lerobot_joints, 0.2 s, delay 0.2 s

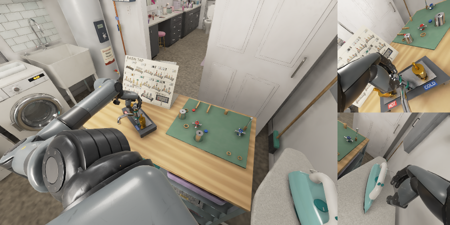R joints 12 46 -12 130 37 -86 30, 526 -238 1108, 0 0 -100, 98 18 0, 34, tips 17 21 123, 26 72 125, 6 72 125, -15 72 121. L joints -44 46 44 107 78 -59 -27, 277 648 1005, 2 1 -100, -100 -7 -2, 21, tips 18 -30 123, 25 -66 124, 6 -70 124, -13 -41 58. Torso joints 789. Base. Head 54 45. Camera 97 65 1546, 42 57 -71, 81 -59 0
{"right_j1.pos": 12.0, "right_j2.pos": 46.1, "right_j3.pos": -12.2, "right_j4.pos": 130.3, "right_j5.pos": 36.7, "right_j6.pos": -86.5, "right_j7.pos": 29.8, "right_grip.pos": 36, "right_thumb_x.pos": 16.6, "right_thumb_y.pos": 21.5, "right_thumb_z.pos": 123.4, "right_index_x.pos": 25.8, "right_index_y.pos": 72.1, "right_index_z.pos": 124.8, "right_middle_x.pos": 5.6, "right_middle_y.pos": 72.0, "right_middle_z.pos": 124.5, "right_ring_x.pos": -14.9, "right_ring_y.pos": 72.4, "right_ring_z.pos": 121.0, "left_j1.pos": -44.2, "left_j2.pos": 45.6, "left_j3.pos": 44.4, "left_j4.pos": 107.2, "left_j5.pos": 78.3, "left_j6.pos": -59.0, "left_j7.pos": -26.7, "left_grip.pos": 22, "left_thumb_x.pos": 17.7, "left_thumb_y.pos": -30.4, "left_thumb_z.pos": 122.8, "left_index_x.pos": 25.3, "left_index_y.pos": -66.0, "left_index_z.pos": 124.1, "left_middle_x.pos": 5.6, "left_middle_y.pos": -69.8, "left_middle_z.pos": 124.0, "left_ring_x.pos": -13.3, "left_ring_y.pos": -40.7, "left_ring_z.pos": 58.4, "t1.pos": 788.6, "forward.pos": 0.0, "left.pos": 0.0, "turn_left.pos": 0.0, "pan.pos": 53.8, "tilt.pos": 45.1}

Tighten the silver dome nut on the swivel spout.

{"right_j1.pos": 12.2, "right_j2.pos": 46.1, "right_j3.pos": -12.2, "right_j4.pos": 130.1, "right_j5.pos": 36.7, "right_j6.pos": -86.5, "right_j7.pos": 29.7, "right_grip.pos": 36, "right_thumb_x.pos": 16.7, "right_thumb_y.pos": 21.2, "right_thumb_z.pos": 123.7, "right_index_x.pos": 25.9, "right_index_y.pos": 72.5, "right_index_z.pos": 124.8, "right_middle_x.pos": 5.6, "right_middle_y.pos": 72.2, "right_middle_z.pos": 124.1, "right_ring_x.pos": -15.0, "right_ring_y.pos": 72.5, "right_ring_z.pos": 121.0, "left_j1.pos": -31.9, "left_j2.pos": 58.9, "left_j3.pos": 41.8, "left_j4.pos": 82.8, "left_j5.pos": 102.9, "left_j6.pos": -86.0, "left_j7.pos": -77.8, "left_grip.pos": 7, "left_thumb_x.pos": 18.0, "left_thumb_y.pos": -41.6, "left_thumb_z.pos": 119.6, "left_index_x.pos": 25.3, "left_index_y.pos": -60.8, "left_index_z.pos": 123.0, "left_middle_x.pos": 5.6, "left_middle_y.pos": -63.9, "left_middle_z.pos": 122.7, "left_ring_x.pos": -13.4, "left_ring_y.pos": -43.1, "left_ring_z.pos": 56.3, "t1.pos": 788.5, "forward.pos": 0.0, "left.pos": 0.0, "turn_left.pos": 0.0, "pan.pos": 53.9, "tilt.pos": 45.1}
